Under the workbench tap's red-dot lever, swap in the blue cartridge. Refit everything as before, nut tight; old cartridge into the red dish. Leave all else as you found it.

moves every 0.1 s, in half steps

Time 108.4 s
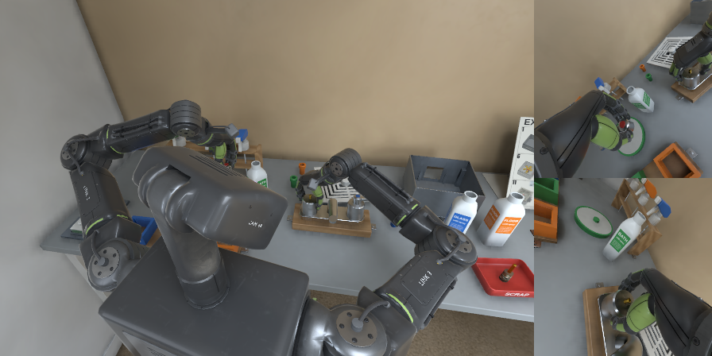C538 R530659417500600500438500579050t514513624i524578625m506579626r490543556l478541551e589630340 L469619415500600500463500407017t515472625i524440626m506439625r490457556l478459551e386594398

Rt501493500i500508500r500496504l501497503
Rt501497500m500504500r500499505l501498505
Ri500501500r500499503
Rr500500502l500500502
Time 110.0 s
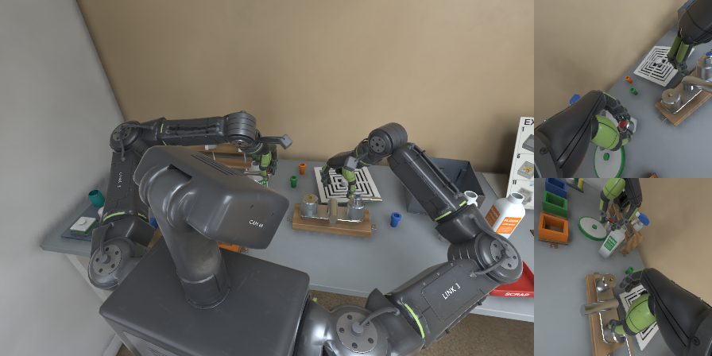C538 R550634402500600500438500579064t515507624i524586626m506586626r490541566l478539560e597620328 L501630416499600499463499407017t515472625i524440626m506439625r490457556l478459551e413591407

R580484433 L598530502
R576484439 L596532502
R568486444498500500500e520496437 L596536504
R555488455e515490447 L586542503
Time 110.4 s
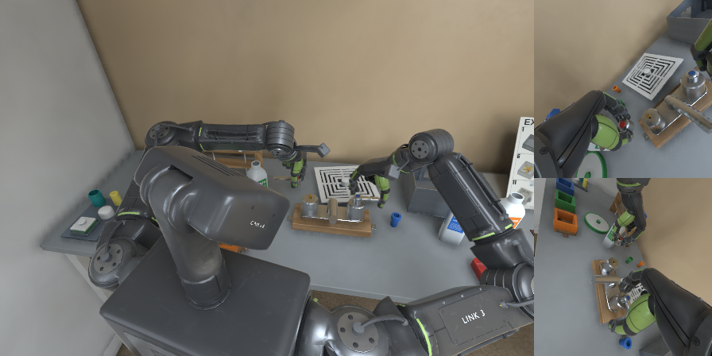C538 R566632389500600500438500579064t515507624i524586626m506586626r490541566l478539560e603620313 L522638416499600499463499407017t515472625i524440626m506439625r490457556l478459551e434594408

R538490468e508492462 L568546502
R519494483e505498482 L542542503
R504496494e502500496 L518536503
Re502500500 L502524500
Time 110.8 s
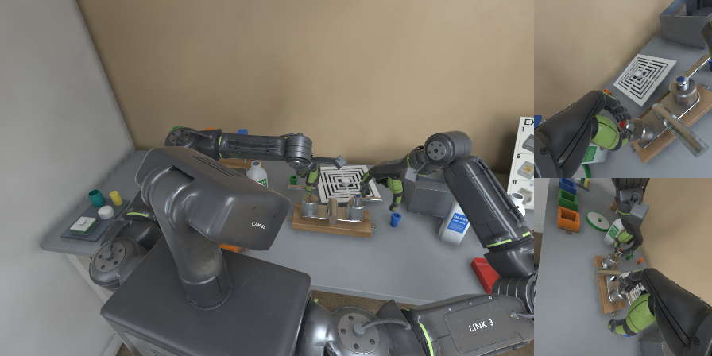C538 R570631386500600500438500579064t515507624i524586626m506586626r490541566l478539560e604619307 L531647417500600499463499407017t515472625i524440626m506439625r490457556l478459551e444598408

hold
L498500498
hold
hold
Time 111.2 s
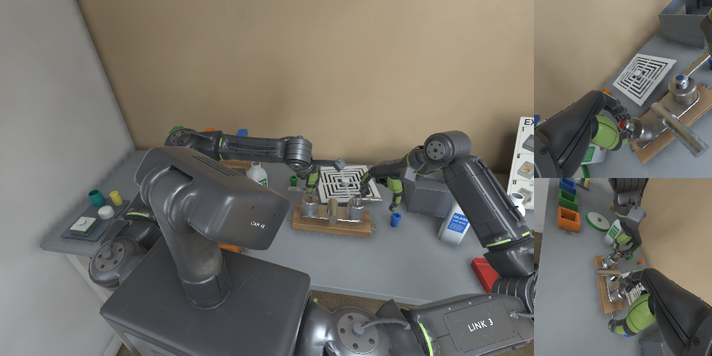C538 R570631386500600500438500579064t515507624i524586626m506586626r490541566l478539560e604619307 L531647417500600500463500407017t515472625i524440626m506439625r490457556l478459551e444599408

hold
L496496500
R494496500 L494496500
hold
hold
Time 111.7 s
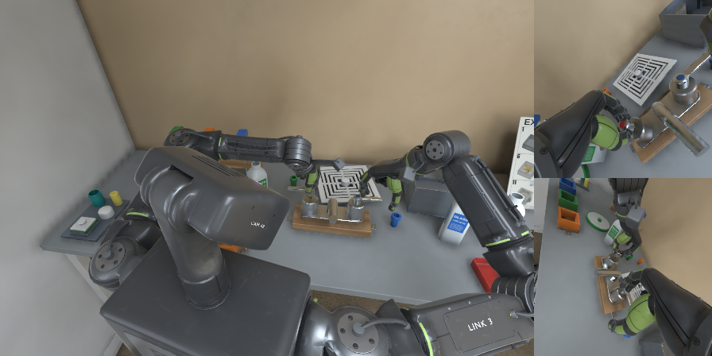C538 R569631386500600500438500579064t515507624i524586626m506586626r490541566l478539560e604619307 L530647417500600500463500407017t515472625i524440626m506439625r490457556l478459551e444599408

R498498498
hold
Lt502480494i498511496
L498500500502500500500t502479493m500508496
L498502500
L498506498i497511496m500509496
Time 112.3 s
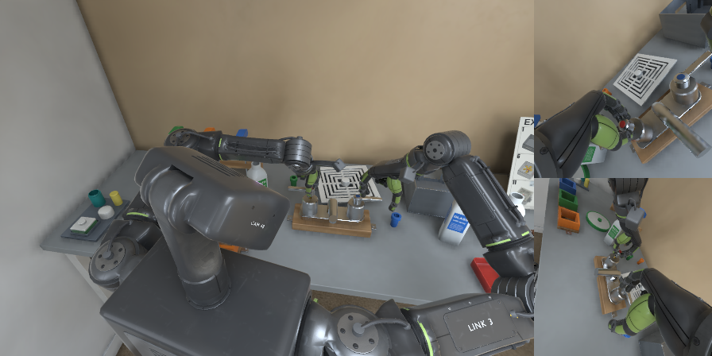C538 R570631386500600500438500579064t515507624i524586626m506586626r490541566l478539560e604619307 L531648417500600500463500407017t515471624i524440626m506439625r490457556l478459551e444599408

L498508498
L498508498
L498508500
L498508500
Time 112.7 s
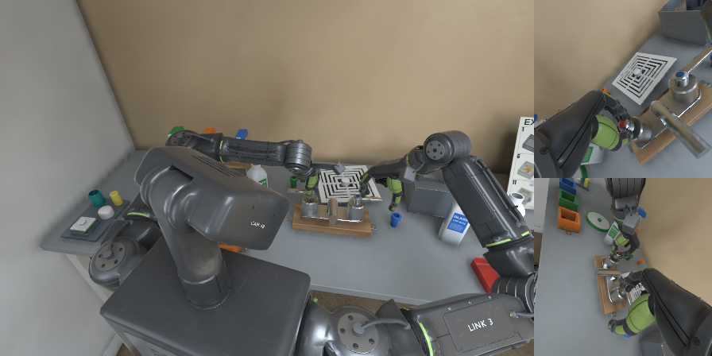C538 R570631386500600500438500579064t515507624i524586626m506586626r490541566l478539560e604619307 L531650417500600500463500407017t515472624i523439626m506439625r490457556l478459551e444600408

L496508498
L496508498
L496508500
hold
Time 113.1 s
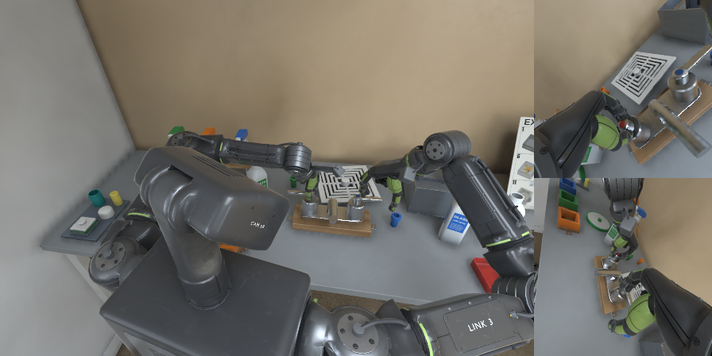C538 R569631386500600500438500579064t515507624i524586626m506586626r490541566l478539560e604619307 L531652417500600501463501407017t515471624i523439626m506439625r490457556l478459551e444601408

L498496500
hold
L498498500
hold
hold
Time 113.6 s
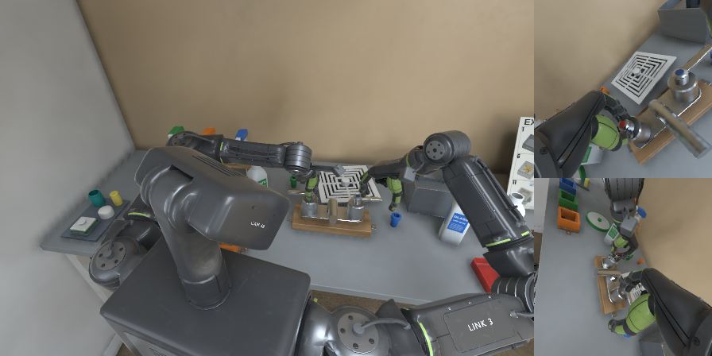C538 R569631386500600500438500579064t515507624i524586626m506586626r490541566l478539560e604619307 L531652417500600500463500407017t515472624i523439626m506439625r490457556l478459551e444601408

hold
Lt501489497i499506498m500504498
Lt500499500i500501500m500501500
Lt500502500i500498500m500498500
Lt500504500i500496500m500496500
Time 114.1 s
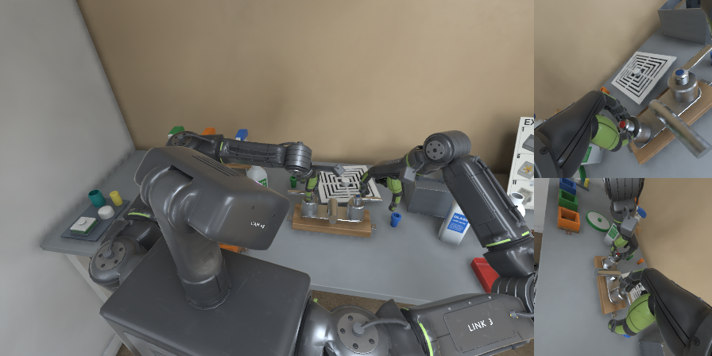C538 R569631386500600500438500579064t515507624i524586626m506586626r490541566l478539560e604619307 L531652417500600500463500407022t515474625i523438626m506437625r490457556l478459551e444601408

Lt500509500i500487500m500489500r500501502l500501502
Lt500510500i500486500m500488500r501503503l500501504
Lt500505500i500492500m500492500r500502506l500501503
Lt500501500r500501503l501501505
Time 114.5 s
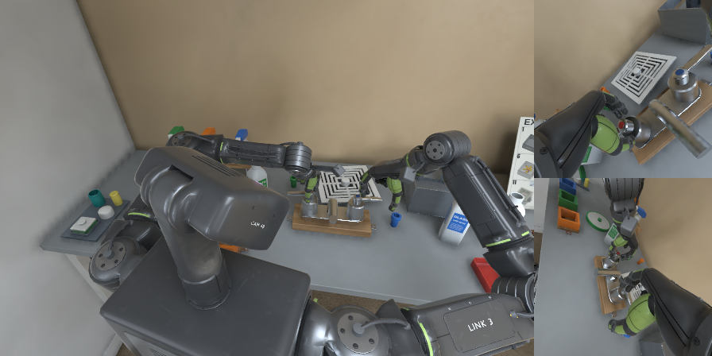C538 R570631386500600500438500579064t515507624i524586626m506586626r490541566l478539560e604619307 L531652417500600500463500407042t515483625i523425626m506425625r490460561l478460555e444601408

Lt500498500r500500502l501501504
Lr500500502l501501504
Lt500499500l500500502
Lr500500502
L496492498r500500502
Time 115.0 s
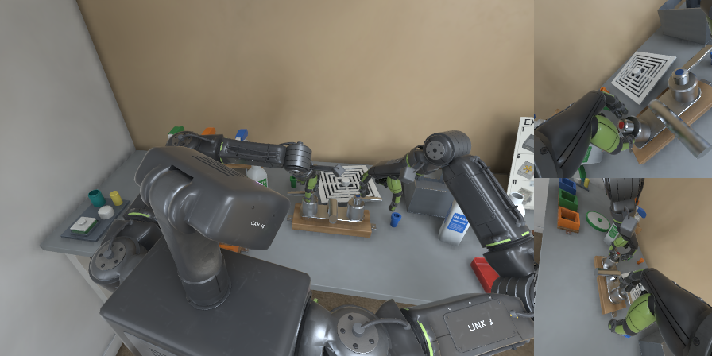C538 R570631386500600500438500579064t515507624i524586626m506586626r490541566l478539560e604619307 L531652417500600500463500407041t515481625i523425626m506425625r490460563l478461559e444601408

L496482498r500500502
L498472502r500500502
L500464504
L501468512
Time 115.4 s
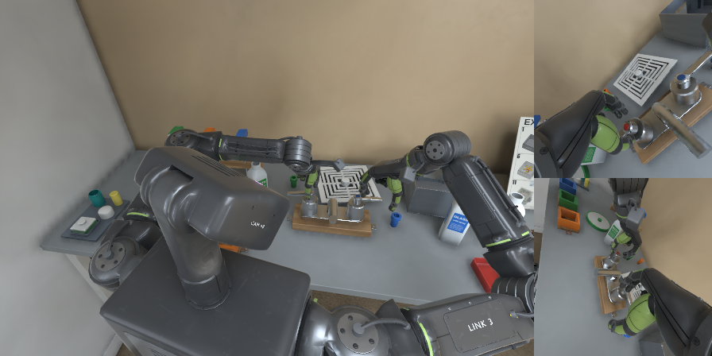C538 R569631386500600500438500579064t515507624i524586626m506586626r490541566l478539560e604619307 L531648417500600500463500407041t515481625i523425626m506425625r490460566l478461559e444599408

L504478524
L506492530
L504502528
L501508518
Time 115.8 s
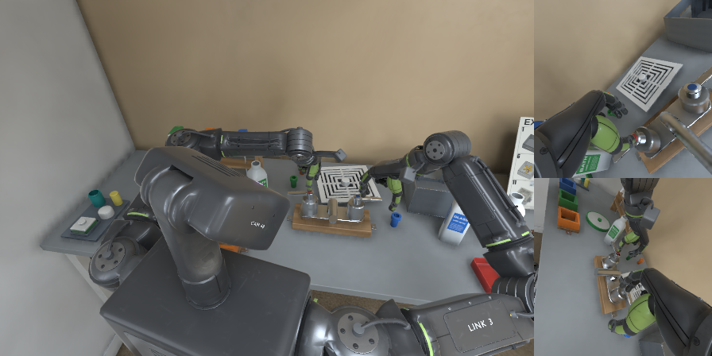C538 R570631386500600500438500579064t515507624i524586626m506586626r490541566l478539560e604619307 L532645423500600500463500407041t515481625i523425626m506425625r490460566l478461559e445599408

L500510508
L498512500
L496516498
L496520500
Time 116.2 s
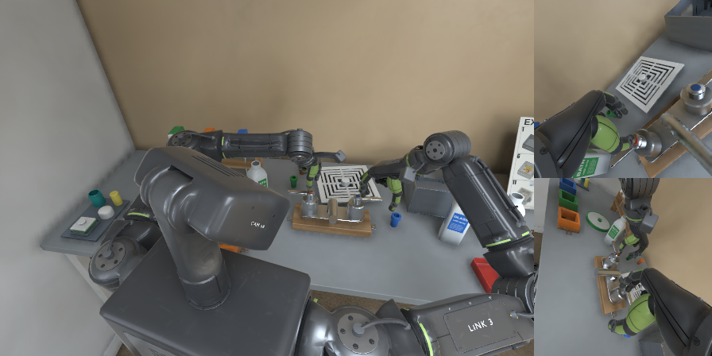C538 R569631386500600500438500579064t515507624i524586626m506586626r490541566l478539560e604619307 L533646424500600500463500407040t516480624i523425626m506425625r490460566l478461559e445601408

L496528500t499501500
L496532500
hold
Lt499502501
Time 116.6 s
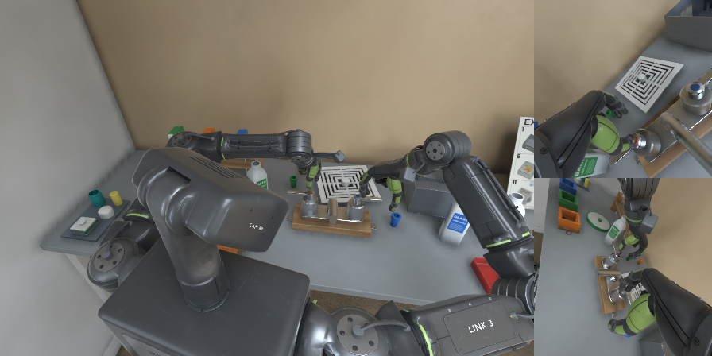C538 R569631385500600500438500579064t515507624i524586626m506586626r490541566l478539560e604619307 L532647424501600499463500407040t516480624i523425626m506425625r490460566l478461559e445602408

hold
hold
L496520502t498502501
L496508500t498503501e500494498
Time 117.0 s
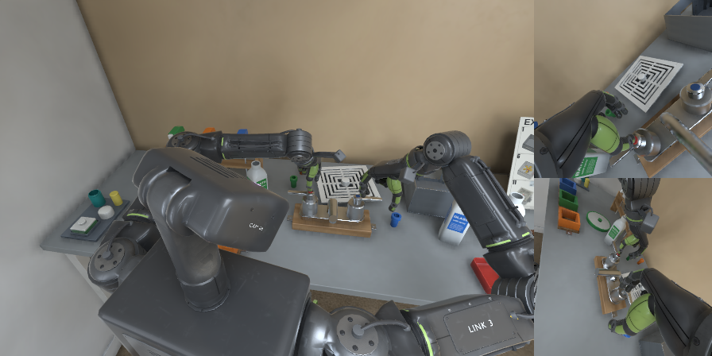C538 R569631385500600500438500579064t515507624i524586626m506586626r490541566l478539560e604619307 L532647424500600499463499407040t516480624i523425626m506425625r490460566l478461559e445602408

L496494500
L496476500t498510501i500494500m500494500
L495456492t499516500i500488499m500487500
L491446477t501511500i500489500m500489500
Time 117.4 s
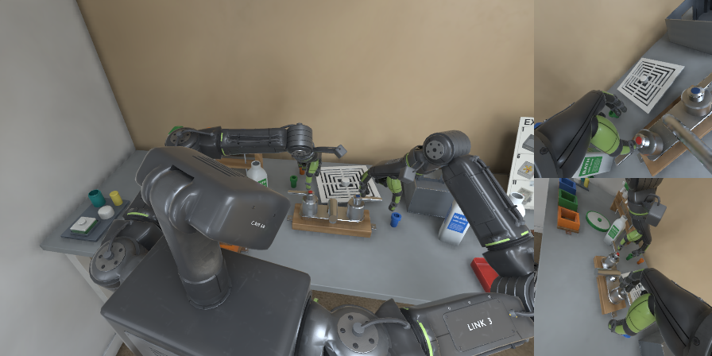C538 R569631386500600500438500579064t515507624i524586626m506586626r490541566l478539560e604619307 L532641423500600500463500407061t514492625i523417625m506416625r490460566l478461559e445598407

L487446457t501504500
L484448439t501500500i500498500
L483454427e497464488
L481462421e499464486
